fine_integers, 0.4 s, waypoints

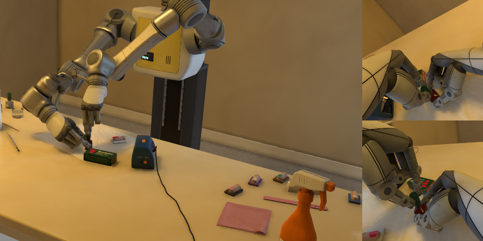R 732 101 23, -50 64 -59, 79 62 0, 8, tips 16 34 134, 17 68 135, 7 48 68, -11 47 60. L 732 102 67, 3 2 -100, -88 -47 -4, 2, tips 16 -38 134, 18 -63 136, 7 -49 68, -11 -46 60. Camera 1949 1024 637, -85 -41 -32, -46 88 8
73218,10060,2311,-9795,-20226,-5004,779,1592,3431,13373,1659,6812,13472,698,4849,6785,-1087,4700,6031,73159,10247,6740,-26656,15975,-237,215,1643,-3753,13385,1758,-6313,13552,668,-4862,6805,-1104,-4621,6044

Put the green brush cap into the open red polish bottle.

73217,10090,2335,-9802,-20227,-4994,0,1594,5040,12868,1885,5353,13018,694,4852,6778,-1086,4708,6034,73259,10255,6659,-19544,24227,-488,0,1811,-5381,12829,2041,-4612,12957,662,-4862,6793,-1099,-4536,6102
